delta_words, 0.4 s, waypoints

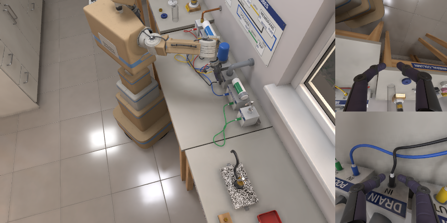R 277 1279 1018, 27 92 -28, -22 34 92, 27, tips 0 -21 145, 0 22 146. L -280 1202 1580, 26 95 19, -48 -4 88, 24, tips 0 21 146, 0 -19 146. Base. Camera 1328, -5 85 52, 100 6 0

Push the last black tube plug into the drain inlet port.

R left 3 up 7 open 3t500498500i500502500 L right 0 tipaway 0 open 1t500500500i500500500 B500501500
